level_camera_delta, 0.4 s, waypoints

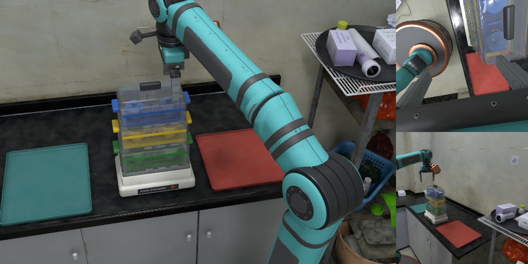R -52 727 1056, 0 100 0, -22 0 98, 110. Base. Camera 1893, 2 65 76, 100 -2 0

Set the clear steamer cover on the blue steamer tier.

done
